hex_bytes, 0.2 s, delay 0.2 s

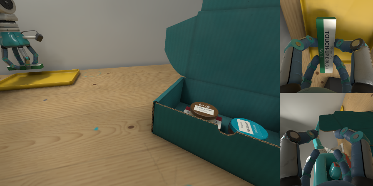R 358 -90 153, -82 10 57, -36 67 -64, 46, tips 0 -30 123, 29 0 124, 0 30 123, -29 0 123. L -477 139 497, -1 100 0, 85 0 -53, 36, tips 0 25 122, 25 0 123, 0 -25 122, -25 0 122. Base. Head 32 29. Camera 200, 0 48 88, 100 0 0

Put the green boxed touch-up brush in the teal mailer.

800800800800800800A2A80080080080080080080080080080080080087FA227B68058058FCD3F800800800800800800800800800800800800800800800800800
